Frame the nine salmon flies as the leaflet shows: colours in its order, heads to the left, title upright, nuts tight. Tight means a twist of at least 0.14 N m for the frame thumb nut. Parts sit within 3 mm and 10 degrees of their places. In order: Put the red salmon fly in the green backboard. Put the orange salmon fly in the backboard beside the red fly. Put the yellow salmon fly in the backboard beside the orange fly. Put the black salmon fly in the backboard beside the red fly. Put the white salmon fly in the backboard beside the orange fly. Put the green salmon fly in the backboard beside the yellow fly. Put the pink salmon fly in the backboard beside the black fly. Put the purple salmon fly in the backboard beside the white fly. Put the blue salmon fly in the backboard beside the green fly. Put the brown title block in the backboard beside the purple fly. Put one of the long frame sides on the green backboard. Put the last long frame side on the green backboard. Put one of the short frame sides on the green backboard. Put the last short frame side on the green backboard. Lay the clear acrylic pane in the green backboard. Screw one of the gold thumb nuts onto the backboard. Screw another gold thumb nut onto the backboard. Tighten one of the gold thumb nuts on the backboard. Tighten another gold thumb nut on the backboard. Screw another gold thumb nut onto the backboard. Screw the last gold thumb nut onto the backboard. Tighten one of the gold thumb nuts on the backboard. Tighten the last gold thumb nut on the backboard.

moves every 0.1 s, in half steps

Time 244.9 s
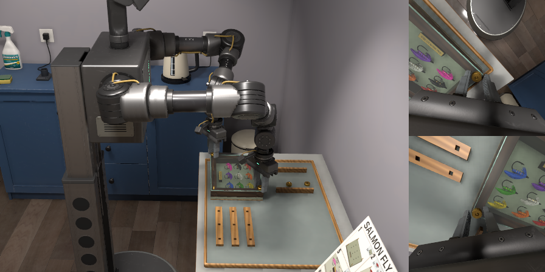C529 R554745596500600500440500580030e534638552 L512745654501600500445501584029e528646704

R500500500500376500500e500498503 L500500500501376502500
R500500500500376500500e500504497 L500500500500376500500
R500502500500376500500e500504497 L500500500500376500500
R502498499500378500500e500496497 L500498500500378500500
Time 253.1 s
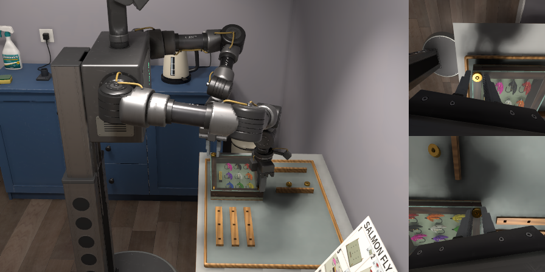C529 R555745597500600500525500403021e533652545 L512745654500600499599500489029e528640701

L500500500500372500500
Re501500502 L500500500500370500500e499510508
L500500500498370501500
L498500501500372500500
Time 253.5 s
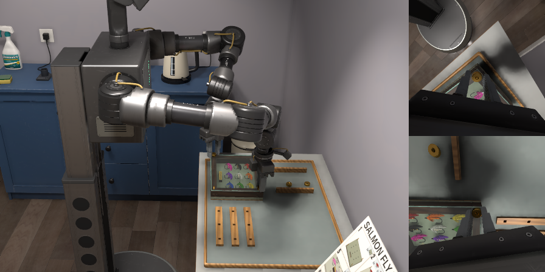C529 R555745597500600500525500403021e533652545 L512745654500600499572501569029e528642703

L498498501500380500471e500506503
L499498498500420500500
L500500500
hold
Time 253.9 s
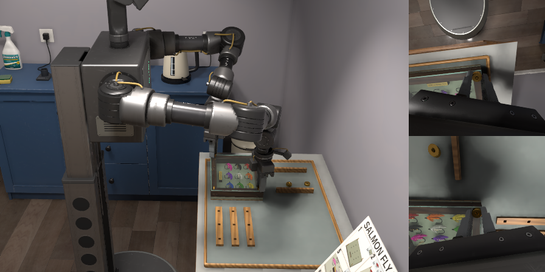C529 R555745597500600500525500403021e533652545 L512745654501600499534501594021e528643703

L500502500500508500500
L500502500500550500500
L498502501500598500500
L498500501500628500500e502490493
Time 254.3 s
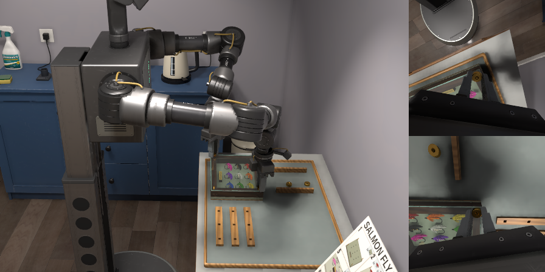C529 R555745597500600500525500403021e533652545 L512745654500600499569501573021e528643703

L498500501502634499500
L499500498500634500500
L499500498500628500500e501488489
L499500498500598500500
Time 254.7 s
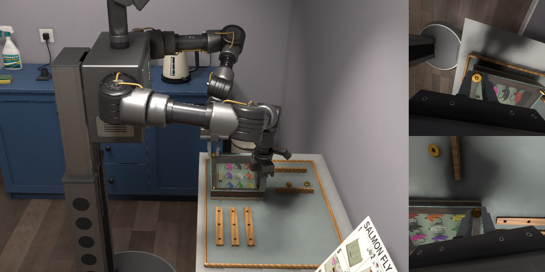C529 R555745597500600500525500403021e533652545 L512745654500600500600500495021e528641701

L499500498500564500500
L497500500500542500500
L498500501500536500500
L498498501500534500500
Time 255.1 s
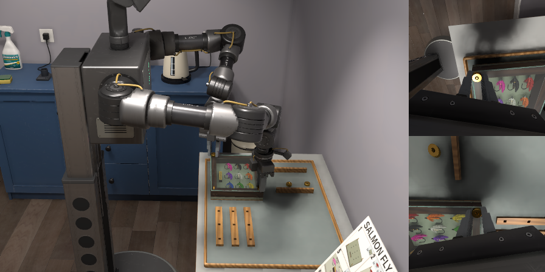C529 R555745597500600500525500403021e533652545 L512745654500600500595500469021e528640701

L498498501500532500500
L497498500500532500500
L497500500500532500500
L497500500500530500500
